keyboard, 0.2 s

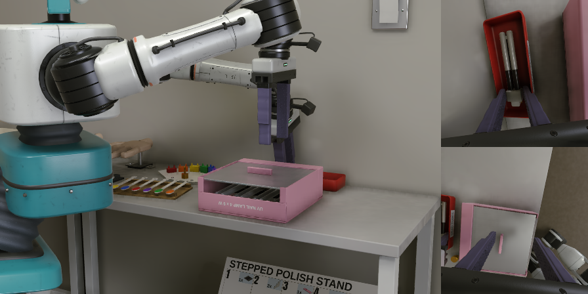R 113 245 1369, 0 100 -1, -48 -1 -88, 80. L 169 393 1635, 13 96 24, -47 28 -84, 37. Base. Camera 416, 0 19 98, 100 1 0

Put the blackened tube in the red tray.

L> a1 r6 s2 z3
